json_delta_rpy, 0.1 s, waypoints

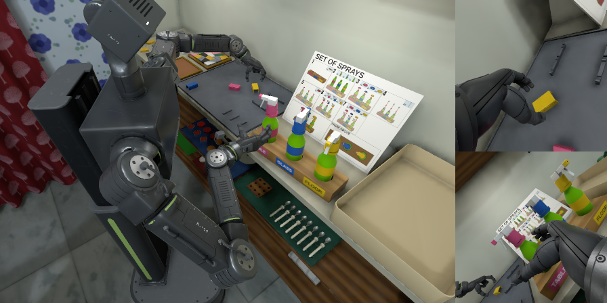R 367 132 984, 20 98 0, 98 -20 0, 81, tips 13 -11 103, 18 89 104, 3 89 105, -10 90 102, -23 85 87. L 417 602 887, -1 -1 -100, -100 -5 1, 55, tips 13 -6 104, 20 -73 105, 6 -73 105, -8 -34 55, -18 -33 49. Base. Camera 285 -564 1569, -1 70 -71, 100 -2 -4

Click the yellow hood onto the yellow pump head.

{"right": {"position": {"x": -0.4, "y": 0.5, "z": -0.1}, "rotation": {"roll": -0.1, "pitch": 0.0, "yaw": 0.4}, "thumb": {"thumb_x": -0.1, "thumb_y": -0.2, "thumb_z": 0.4}, "index": {"index_x": 0.0, "index_y": 1.1, "index_z": 0.0}, "middle": {"middle_x": 0.1, "middle_y": 0.2, "middle_z": 0.0}, "ring": {"ring_x": 0.1, "ring_y": 0.6, "ring_z": -0.2}, "little": {"little_x": -0.5, "little_y": 1.1, "little_z": -0.9}}, "left": {"position": {"x": 2.0, "y": 3.5, "z": -5.6}, "rotation": {"roll": 0.4, "pitch": -0.2, "yaw": -0.6}, "grip": 0.67, "thumb": {"thumb_x": 0.1, "thumb_y": 0.3, "thumb_z": 0.0}, "index": {"index_x": 0.0, "index_y": 0.4, "index_z": 0.0}, "middle": {"middle_x": 0.0, "middle_y": -0.1, "middle_z": 0.0}, "ring": {"ring_x": 0.0, "ring_y": -0.1, "ring_z": 0.1}, "little": {"little_x": 0.6, "little_y": 0.0, "little_z": -0.7}}, "base": {"forward": 0.1, "left": 0.0, "turn_left": 0.0}}
